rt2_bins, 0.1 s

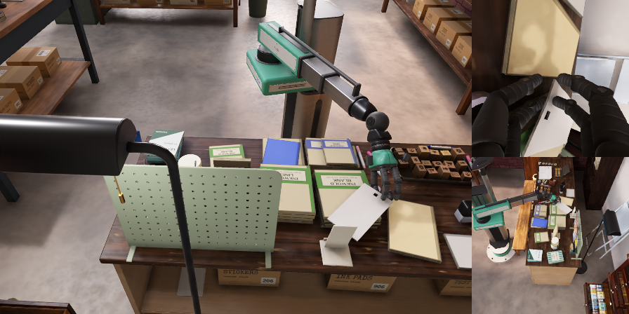R -51 949 57, 12 78 -61, 9 60 79, 20, tips 18 -18 147, 18 18 147, -18 10 145, -18 -10 145. Camera 580 1567 888, -16 -73 -67, -98 22 0

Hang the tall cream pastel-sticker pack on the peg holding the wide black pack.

0 128 128 128 128 128 128 215 128 128 128 128 128 128 128 128 128 128 128 128
